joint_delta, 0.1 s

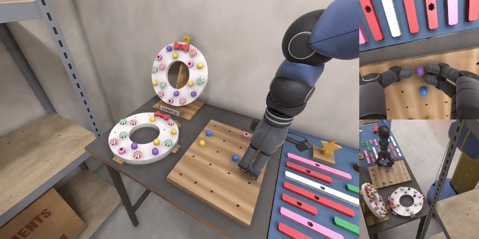R joints 101 33 -126 102 -59 3 -4, 751 -206 829, 0 1 -100, -94 33 0, 23, tips 0 -24 158, 15 22 160, -15 22 160. Torso joints 730. Base. Camera 366 -138 1263, 70 34 -62, 43 -90 -1

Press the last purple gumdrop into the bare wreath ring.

R496500500499503496499499t500500500i500500500m500500500 B500500500
